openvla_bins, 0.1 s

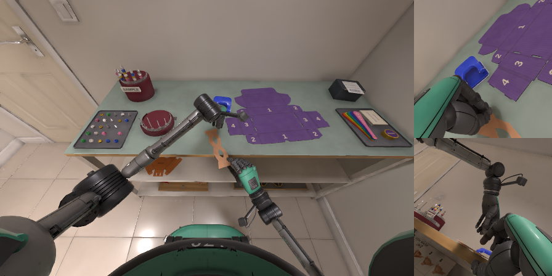R 93 107 570, -50 -42 76, -18 -80 -57, 17, tips 15 25 124, 15 69 125, 6 44 74, -10 40 66, -21 39 59. L 55 -53 599, 4 57 82, -30 79 -53, 0, tips 14 -43 123, 22 -48 125, 4 -48 125, -12 -48 122, -27 -50 109. Base. Head 0 46. Camera 1302, 0 -61 -79

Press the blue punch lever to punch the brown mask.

128 128 128 128 128 128 46 128 128 128 128 128 128 128 128 128 128 128 128 128 128 128 131 110 138 135 137 134 0 127 133 130 128 125 129 128 126 129 128 128 128 128 128 128 128 128 128 128 128
